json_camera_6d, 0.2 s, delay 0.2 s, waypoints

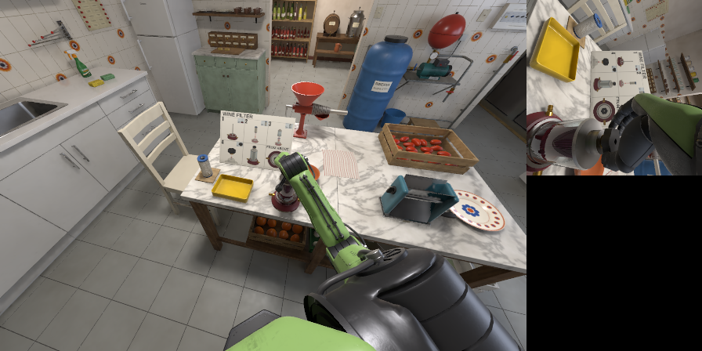R 111 -21 760, 47 31 83, -57 -61 55, 35, tips 15 22 124, 24 72 125, 6 72 126, -10 41 58. Base. Camera 1566, 0 -68 -74
{"arm": {"position": [0.111, -0.021, 0.760], "rotation": [-0.678, 0.726, 0.113, -0.566, -0.614, 0.550], "gripper": 0.035, "thumb": [0.015, 0.022, 0.124], "index": [0.024, 0.072, 0.125], "middle": [0.006, 0.072, 0.126], "ring": [-0.010, 0.041, 0.058]}, "base": [0.000, 0.000, 0.000]}

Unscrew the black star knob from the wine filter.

{"arm": {"position": [0.110, -0.019, 0.760], "rotation": [-0.469, 0.863, 0.189, -0.739, -0.500, 0.451], "gripper": 0.036, "thumb": [0.015, 0.020, 0.124], "index": [0.023, 0.073, 0.125], "middle": [0.006, 0.073, 0.125], "ring": [-0.010, 0.041, 0.058]}, "base": [0.000, 0.000, 0.000]}
